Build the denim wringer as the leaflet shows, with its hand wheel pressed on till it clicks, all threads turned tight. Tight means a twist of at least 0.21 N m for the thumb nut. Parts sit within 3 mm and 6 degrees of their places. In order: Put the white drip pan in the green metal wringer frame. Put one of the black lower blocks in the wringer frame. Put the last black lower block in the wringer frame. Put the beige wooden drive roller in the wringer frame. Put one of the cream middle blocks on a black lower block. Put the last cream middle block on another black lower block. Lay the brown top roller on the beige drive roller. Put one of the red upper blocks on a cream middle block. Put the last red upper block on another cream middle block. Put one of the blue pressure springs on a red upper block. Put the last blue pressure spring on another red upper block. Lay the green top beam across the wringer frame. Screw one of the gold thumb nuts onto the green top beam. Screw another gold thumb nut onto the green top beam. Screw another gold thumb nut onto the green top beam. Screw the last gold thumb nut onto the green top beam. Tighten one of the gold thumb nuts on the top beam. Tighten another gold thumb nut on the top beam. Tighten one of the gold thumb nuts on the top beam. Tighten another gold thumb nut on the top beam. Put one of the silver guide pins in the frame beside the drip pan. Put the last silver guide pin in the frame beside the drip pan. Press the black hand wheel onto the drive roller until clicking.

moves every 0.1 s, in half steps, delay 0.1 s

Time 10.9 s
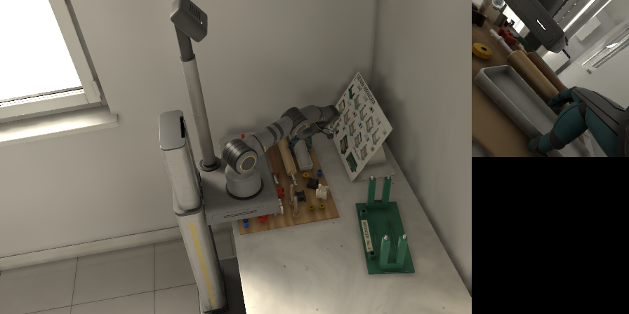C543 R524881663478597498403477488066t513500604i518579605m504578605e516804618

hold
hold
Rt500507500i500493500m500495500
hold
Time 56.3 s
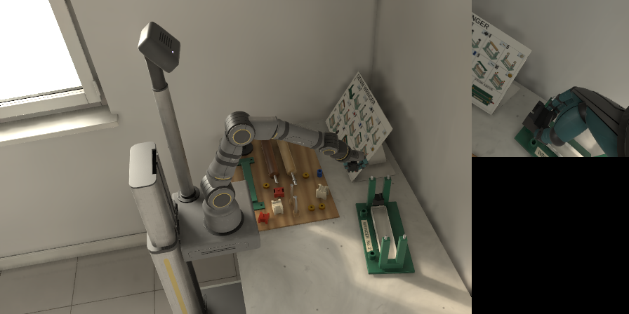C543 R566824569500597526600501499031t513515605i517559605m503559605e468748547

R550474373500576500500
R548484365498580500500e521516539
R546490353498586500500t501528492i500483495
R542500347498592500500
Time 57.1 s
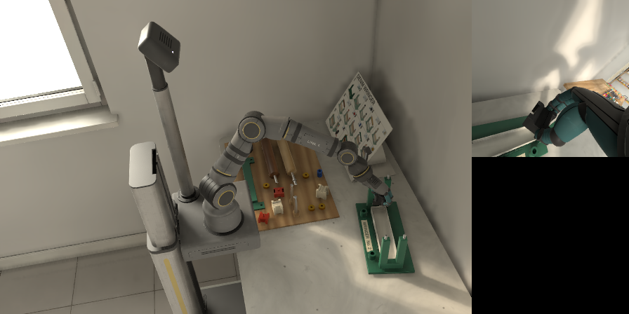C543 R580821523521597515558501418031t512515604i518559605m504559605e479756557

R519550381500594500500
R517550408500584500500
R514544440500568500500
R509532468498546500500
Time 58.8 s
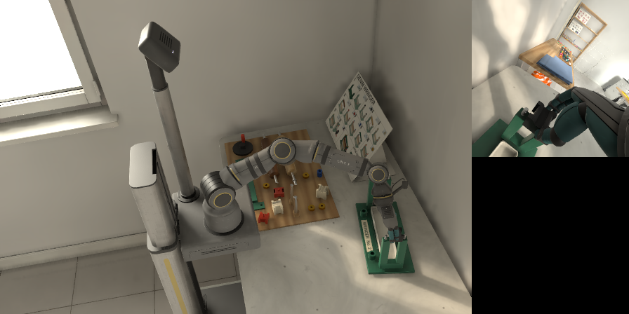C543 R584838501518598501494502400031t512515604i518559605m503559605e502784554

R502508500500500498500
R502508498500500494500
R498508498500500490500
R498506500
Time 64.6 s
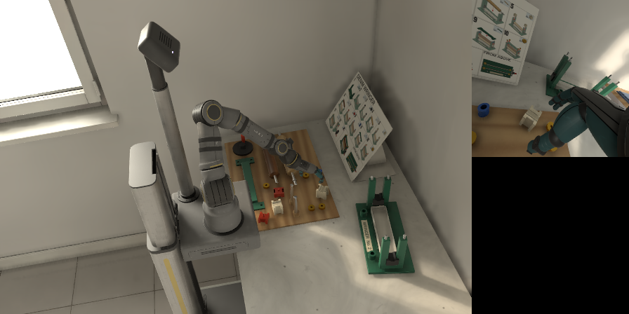C543 R527856597510597523591500458069t513498605i517581606m503580605e440759584

R447514661480452505500e481528527
R447518661480452505500
R447526659480454503500
R447532657480454503500
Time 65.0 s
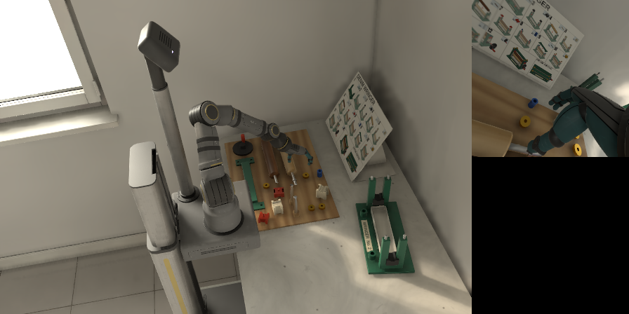C543 R518859623502599512599500483069t513498605i517581606m503580605e436763588

R452540651482458501500
R456544639484462500500
R465544611490474500500
R474538579
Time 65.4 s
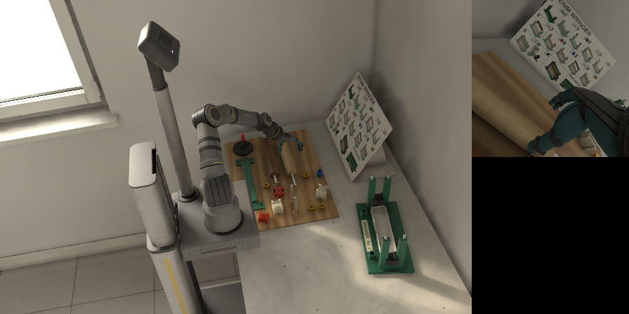C543 R510865646500600501600500506069t513498605i517581606m503580605e437773595

R485524544
R493512520
hold
hold
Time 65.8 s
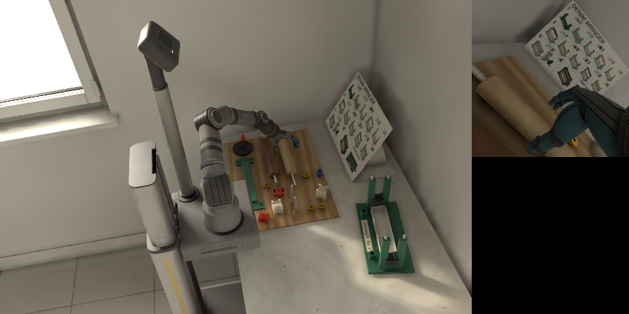C543 R508869654500600500599500510069t513498605i517581606m503580605e438780599

hold
hold
hold
R504498498
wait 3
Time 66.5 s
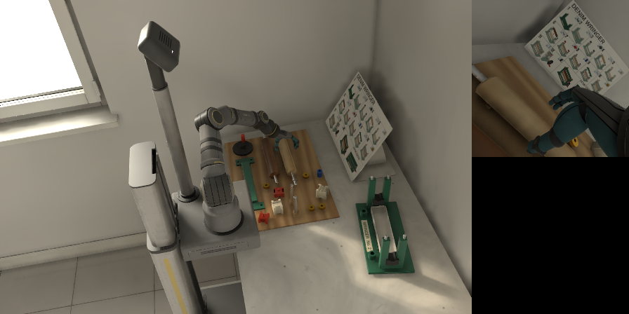C543 R508869654500600500599500510069t513498605i517581606m503580605e438780599

hold
R502516500500498500500t500504500i501497500m500495500
R502530502500496500500
R502542504m500495500
R502540504500496500500t500503499i500497499m500495500
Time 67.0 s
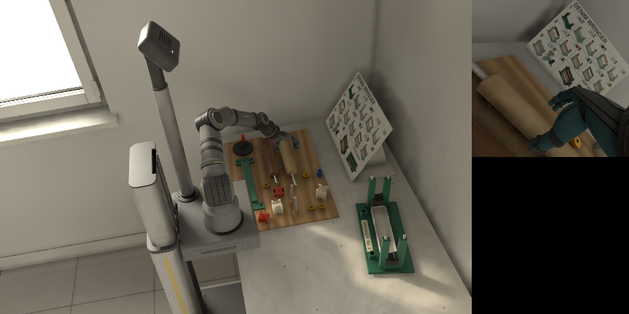C543 R508872655500600500599500511063t513502605i518578606m503576605e438781600

R502536502t500503500m500495500
R502530500t500504500i500496500m500495500
R502526498t500505500i500494500m500495500
R500524498i500494500m500495500
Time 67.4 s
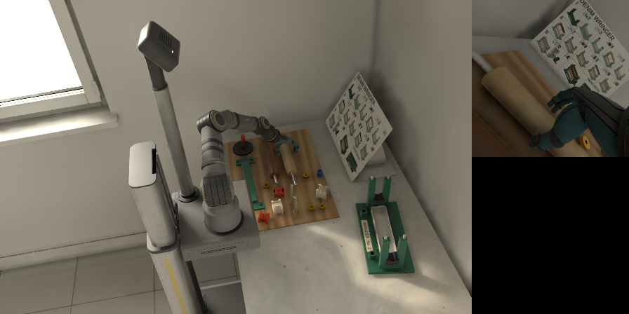C543 R508878655500600500599500513054t513505605i518574605m503570605e439785602

R500516498t500504500i500495500m500495500
Rt500504500i500495500m500495500
Rt500505500i500495500m500495500
R502500498i500495500m500495500
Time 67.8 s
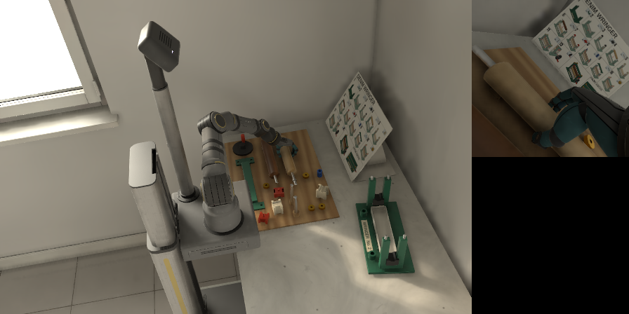C543 R508880655500600500599500513043t513510605i518567605m503564605e439787602

Rt500499500i500495500m500500499
Ri500495500m500501500
Rt500501500i499500500m500499500
Rt501515498i499493499m500494499
Rt502527494i499484496m500490497
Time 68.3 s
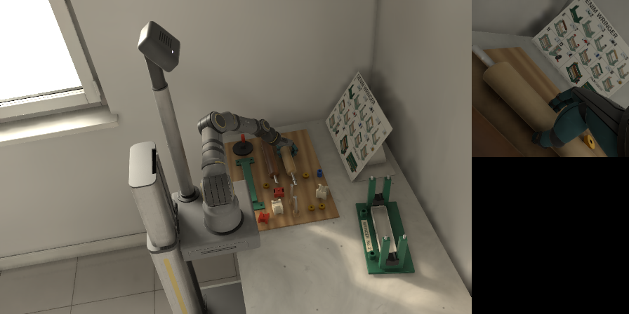C543 R508880655500600500599500513041t513510605i518563605m503564605e439787602

Rt502535490i500478493m500488496
Rt502533490
Rt503534489i500478493m501486496
hold
R502496500
R500486500
R500468500
R502450496
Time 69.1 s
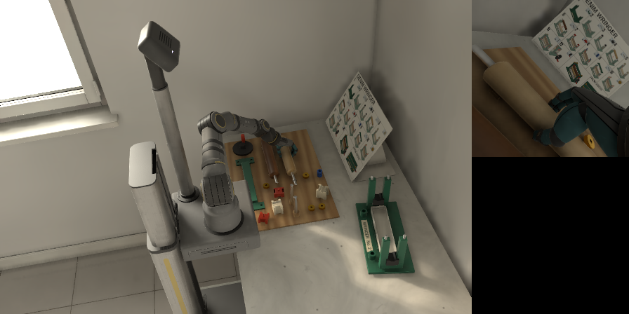C543 R508880655500600500599500513037t514513605i519562605m504562605e439787602

R506438490
R521434469
R540438439
R561440408498502500500
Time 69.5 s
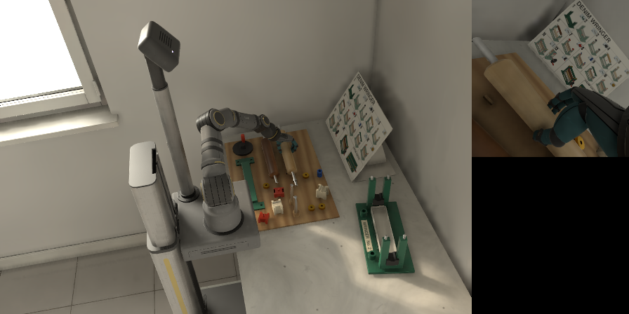C543 R509873654500600500599500513036t513513605i519562605m504562605e439781600

R575442382498504500500
R584440368498506500500
R586438364500506500500
R588436363500506500500
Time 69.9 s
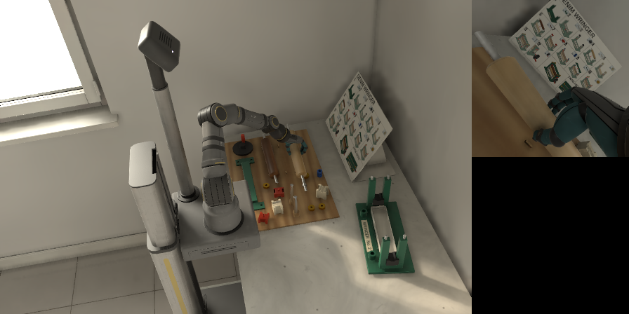C543 R518865641500600500599500512036t513513605i519562605m504562605e443770594

R586434362500506500500
R586434362500506500500
R586432362500506500500
R586432362500506500500
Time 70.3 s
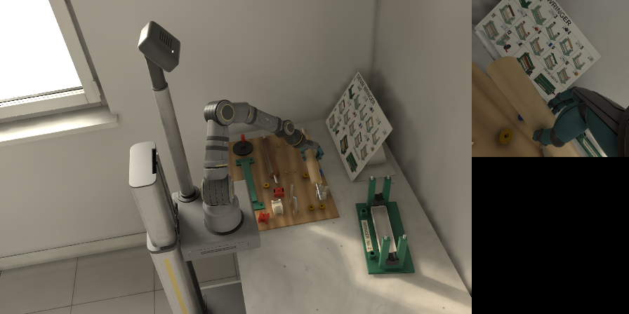C543 R533854616500600500600500508036t513513605i519562605m504562605e451759583

R584430362500506500500
R584430362500506500500
R584430362500508500500
R586430364500508500500
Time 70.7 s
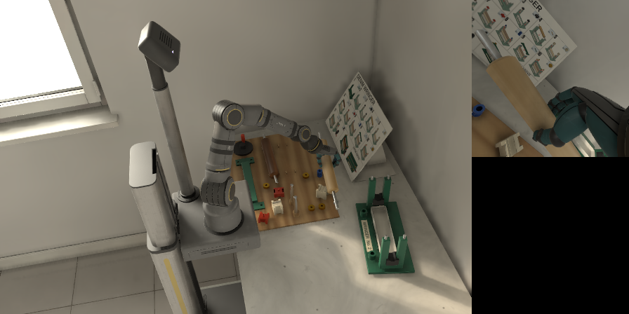C543 R547843594500600500600500505036t513513605i519562605m504562605e460752569

R588432365500508500500
R588434363498506500500
R590440361498506500500
R592446361500506500500
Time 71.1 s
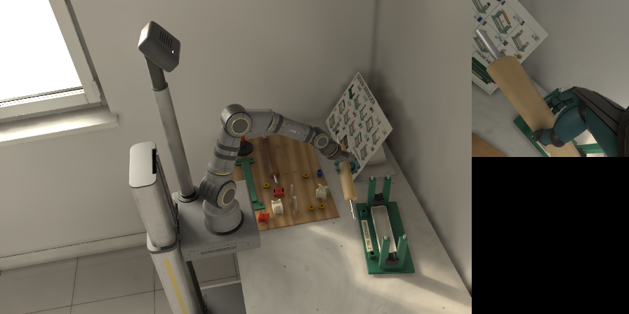C543 R560833573500600500600500501036t513513605i519562605m504562605e466749557

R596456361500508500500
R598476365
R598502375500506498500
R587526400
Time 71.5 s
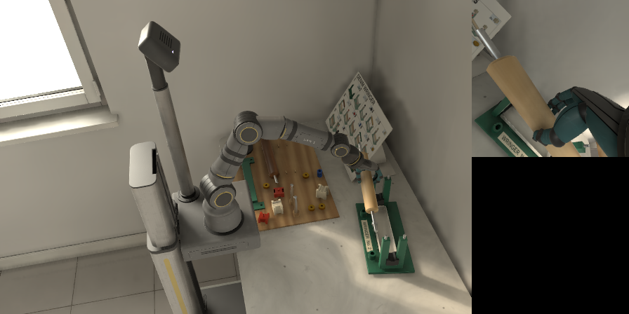C543 R575826551499600500600501497036t513513605i519562605m504562605e476752550

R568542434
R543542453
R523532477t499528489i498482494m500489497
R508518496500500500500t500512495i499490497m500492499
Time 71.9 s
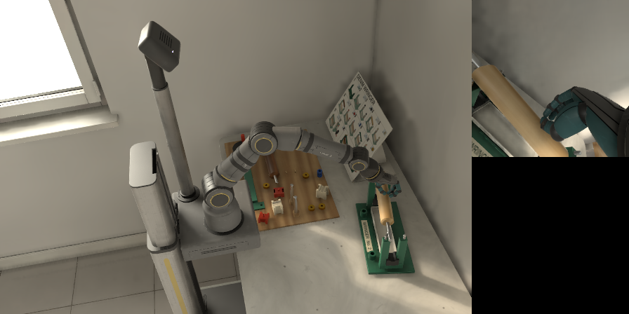C543 R588831537500600500600500496000t516538598i518545600m504551602e487760544

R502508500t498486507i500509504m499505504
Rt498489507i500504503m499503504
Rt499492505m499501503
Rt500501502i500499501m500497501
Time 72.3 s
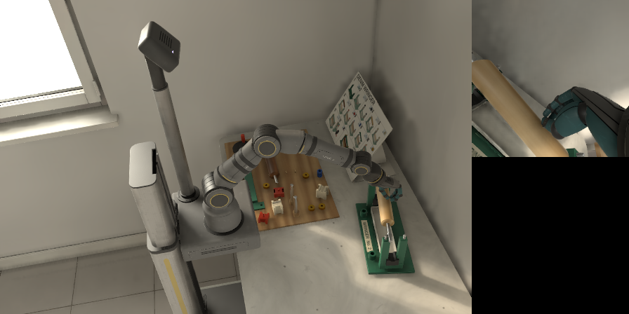C543 R589833537500600500600500496005t513532603i518551604m504550604e489761544

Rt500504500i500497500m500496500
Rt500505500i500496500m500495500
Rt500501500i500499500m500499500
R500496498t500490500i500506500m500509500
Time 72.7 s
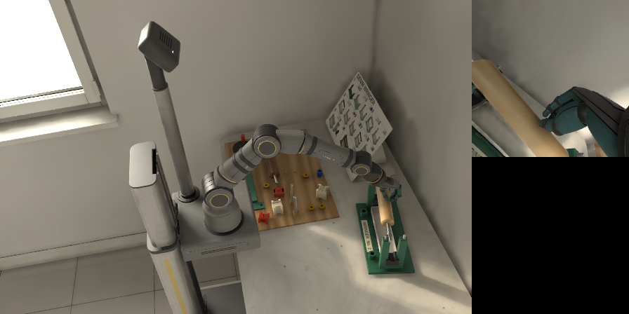C543 R589833537500600500600500496001t513533604i517548605m503546605e489761544

R500490500t500484500i500513500m500515500
R500488502t500480500i500517500m500516500
R500488506t500480500i500518500m500518500
R498492510500502500500t500481500i500518500m500520500
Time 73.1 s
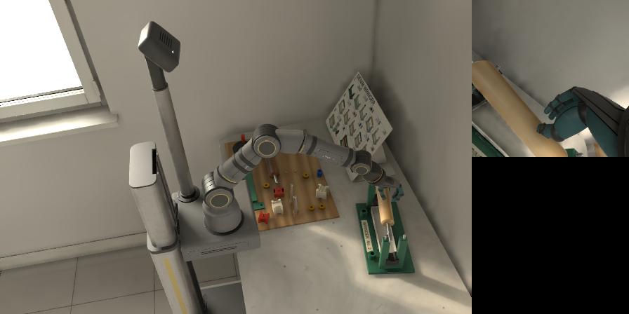C543 R589832537500600500600500496025t513521605i518559605m503558605e488761544

R498496514500504500500t500484500i500515500m500517500
R497498518
R497500520500504500500
R497498518500504500500
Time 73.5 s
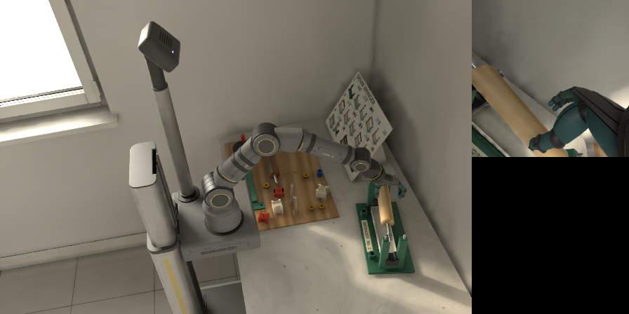C543 R588831539500600500600500494065t513501605i518578605m503578605e488761546

R497498520500504500500
R497498520500504500500
R497500520500504500500
R497500518500504500500
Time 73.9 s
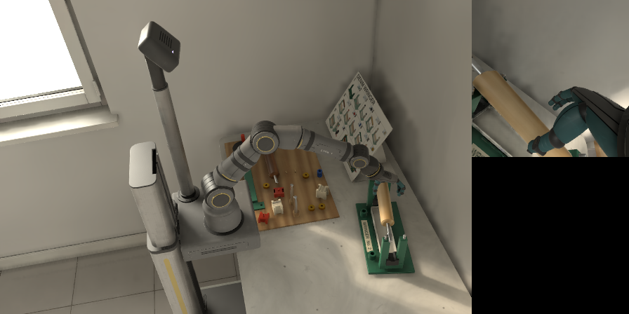C543 R588831542500600500600500492068t513499605i518579605m503579605e487761548

R498502516500504500500
R498506510
R498510506
hold
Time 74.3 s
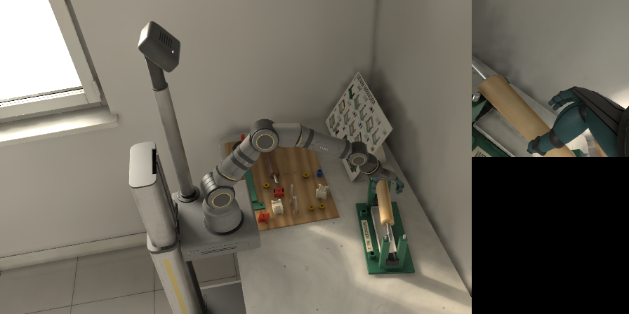C543 R588832545500600500599500490068t513499605i518579605m503579605e487761550

R500506500
hold
hold
hold
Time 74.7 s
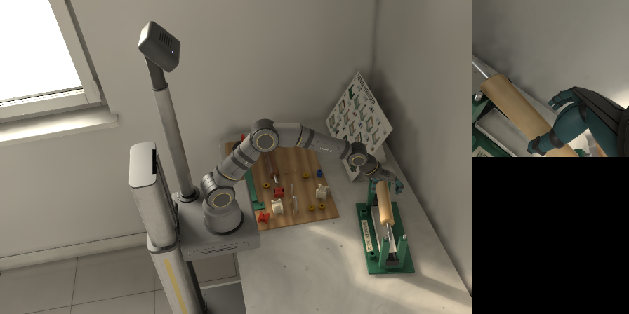C543 R588833546500600500599500490068t513499605i518579605m503579605e487761550

hold
hold
R498500500
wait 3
R500516498t500501500i500498500m500499500
R500530498502502500500t500505500i500494500m500495500
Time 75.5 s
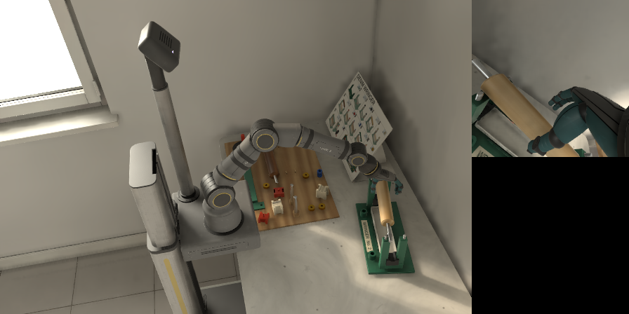C543 R587833546500600500599500490068t513499605i518579605m503579605e487761550

R500540498
R500536498t500504500i500495500m500495500
R500532500t500501500i500499500m500499500
R500528500t500509500i500494500m500497500
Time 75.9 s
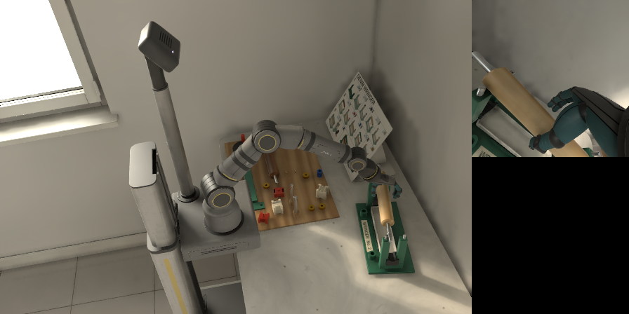C543 R587839546500600500599500489058t513503605i518573605m503574605e488762550

R500520500t500502500i500499500m500499500
Rt500506500i500496500m500497500
Rt500498500i500502500m501500500
Rm500501500
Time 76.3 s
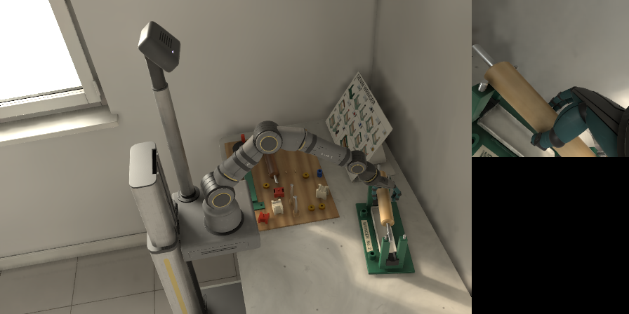C543 R587842546500600500599500489050t513508605i517570605m503572605e489763551

Rm500501500
hold
Rt500504500i500495500m500495500
hold
Rt500504500i500495500m500495500
Rt500504500i500495500m500495500
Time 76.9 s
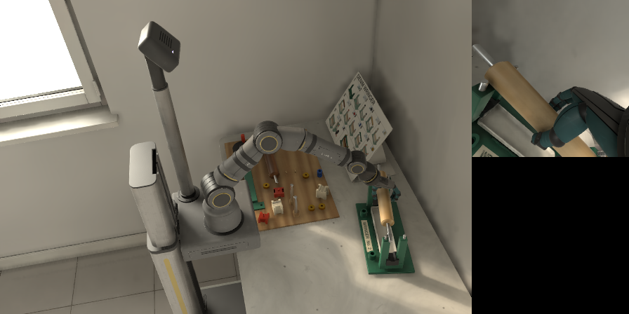C543 R587842546500600500599500489046t513509605i518568605m504569605e489763551

Rt500504500i500495500m500495500
Rt500504500i500495500m500495500
Rt500499500i500499500m500499500
Rt501512498i500493499m500497499
Rt502525494i500485497m500493498
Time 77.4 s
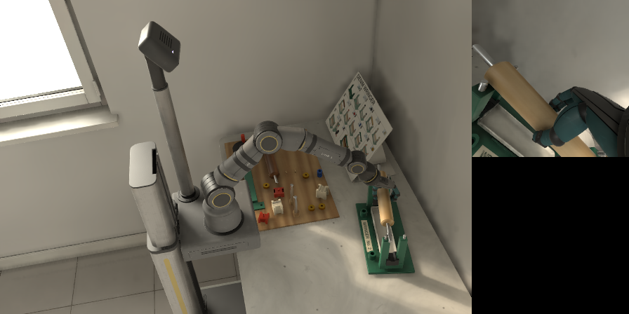C543 R587842546500600500599500489041t513511605i518564605m504565606e489763551

Rt503534489i500479494m500489496
Rt502532490i499479494
Rt503533489i499476493m500486496
hold
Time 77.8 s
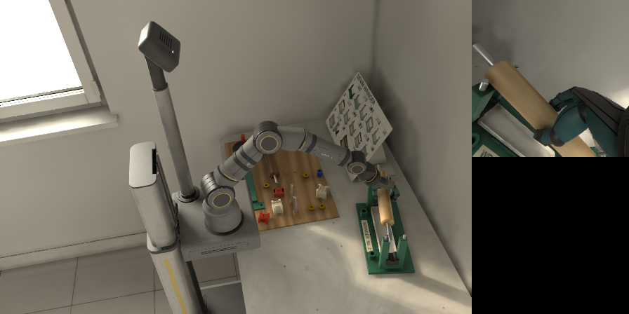C543 R587842546500600500599500489037t513514604i518563605m503564605e489763551

hold
hold
hold
R500482500
R500466496
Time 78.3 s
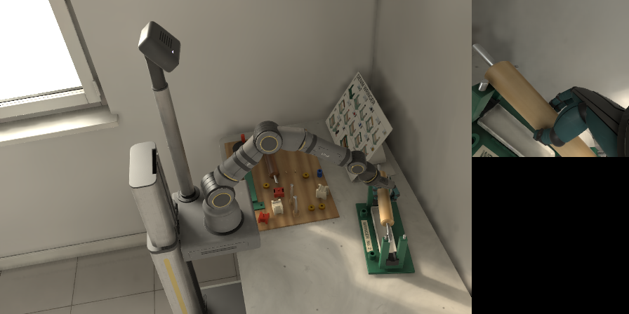C543 R587842546500600500599500489036t513514605i518563605m503563605e490763551

R502446486500496500500
R503438470500492498500
R505448452498490500500
R508470444498490500500
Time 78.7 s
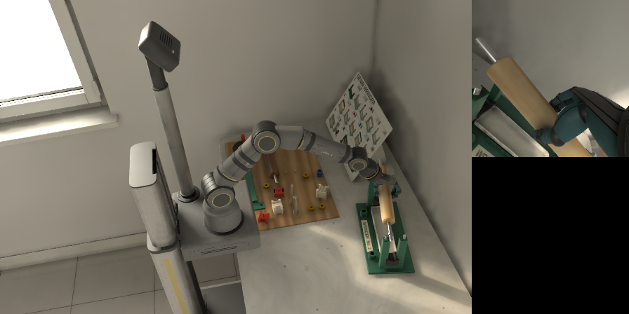C543 R588835543500600500600500491036t514514605i518562605m503563605e488762549

R505486456
R503496474500496500500
hold
hold
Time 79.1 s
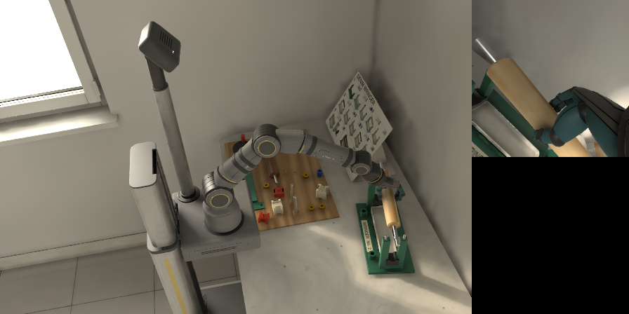C543 R589833537500600500600500495036t514514605i518562605m503563605e488761544

hold
hold
R500516500494498500500
R500538500488496500500t502534488i499478493m501488496
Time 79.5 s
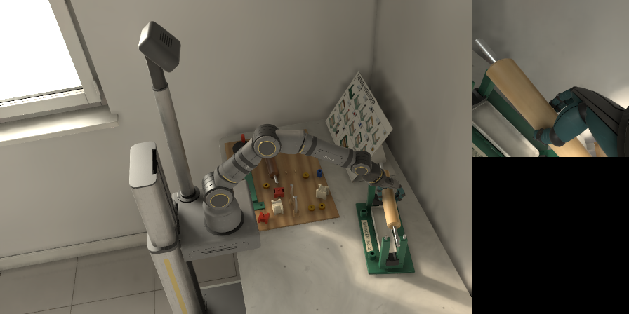C543 R589833537500600500600500495036t514514605i518562605m503563605e488761544

R500570502488496500500
R500590500
R498608500
R498614498498500500500
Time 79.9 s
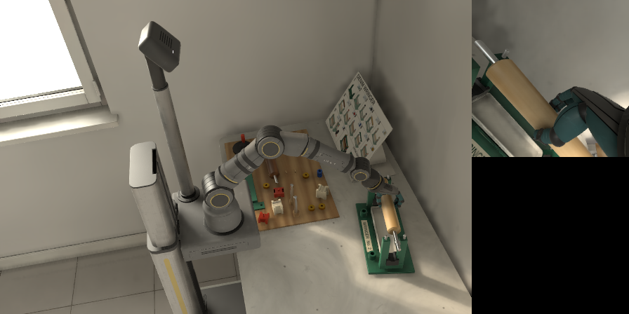C543 R589845537500600494600500497036t513514605i517563605m504563605e491764545

R498606500
R498590500
R498570500
R498552500
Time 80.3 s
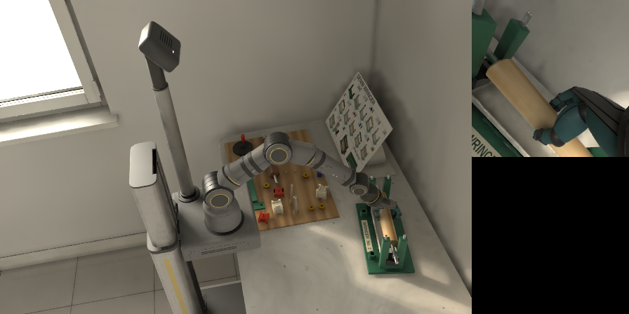C543 R589862537500600493600500497036t513514604i517563605m504563605e497771545

R498538498
R500526498
R500514498
hold
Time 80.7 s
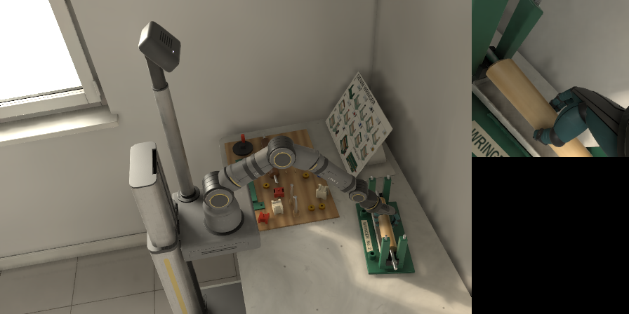C543 R589868537500600493600500497036t513514604i517563605m504563605e499775544

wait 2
R498498500t500518497i500488498m500494499
Rt500499500i500499500m500499500
R498496500i500501500m500501500
R500492500t500499500i500502500m500502500
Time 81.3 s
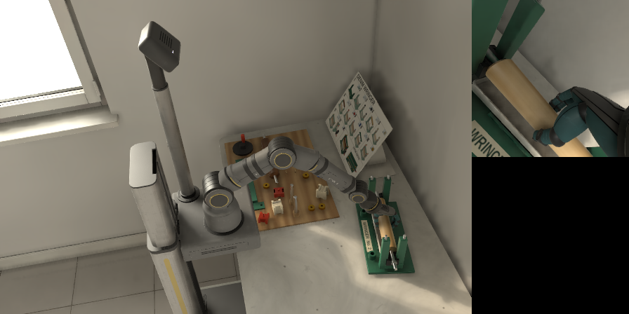C543 R589869537500600493600500497039t513512605i518563605m504564605e499776544

R500478500t500499500i500502500m500502500
R498460500t500498500i500502500m500503500
R490444500t500492499i500508500m500508500
R476434501500498502500t500489500i500513500m500513500
